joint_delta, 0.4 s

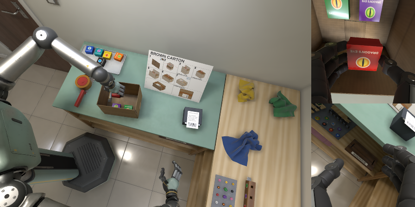R joints 68 53 -97 42 -31 60 95, 657 -428 89, 38 74 -56, 88 -10 46, 70, tips 0 -45 145, 23 43 147, 0 43 146, -23 43 147. L joints 105 20 -118 91 -71 7 123, 575 142 159, 7 10 -99, -81 58 1, 52, tips 0 36 145, 23 -34 146, 0 -34 146, -23 -34 146. Torso joints 804. Base. Camera 583 -397 1224, 16 31 -94, 88 -47 0

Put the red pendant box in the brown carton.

R500500500499500502500501t500500500i500500500m500500500r500500500 L401489458452580428478486t500491499i500505499m500506499r500505499
